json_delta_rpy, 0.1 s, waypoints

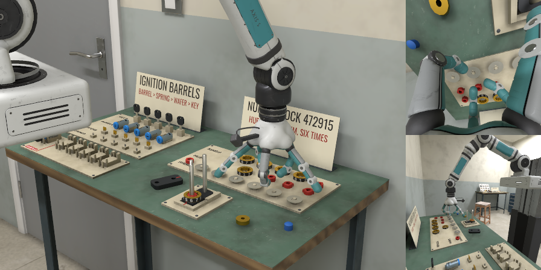R 610 -72 42, -1 0 -100, 86 51 -1, 42, tips 0 -29 132, 112 -36 129, 17 23 133, -17 24 132, -113 -37 129. Base. Camera -225 -894 593, 58 74 -35, 78 -62 -1

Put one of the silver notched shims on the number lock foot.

{"arm": {"position": {"x": 0.5, "y": -0.3, "z": -20.9}, "rotation": {"roll": 0.1, "pitch": -0.6, "yaw": 0.5}, "index": {"index_x": 0.3, "index_y": 0.0, "index_z": -0.3}, "middle": {"middle_x": 0.2, "middle_y": 0.2, "middle_z": 0.2}, "ring": {"ring_x": -0.1, "ring_y": 0.3, "ring_z": 0.2}, "little": {"little_x": -0.4, "little_y": -0.6, "little_z": -0.2}}, "base": {"forward": 0.7, "left": -0.1, "turn_left": 0.0}}
